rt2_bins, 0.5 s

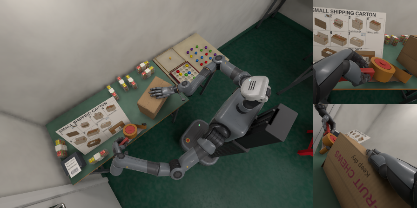R 532 144 922, 34 33 -88, 65 59 47, 26, tips 53 105 74, 33 142 95, 6 154 101, -22 144 96. L 513 577 901, 4 -64 -77, -100 -6 -1, 17, tips 17 -31 123, 25 -66 125, 6 -63 124, -14 -65 120. Base. Camera 208 538 1968, 27 -29 -92, -76 -65 -2

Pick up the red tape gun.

0 128 128 128 128 128 128 188 128 128 128 128 128 128 128 128 127 128 127 130 127 127 129 128 128 128 250 128 128 128 128 128 128 128 128 128 128 128 128 128 128 128
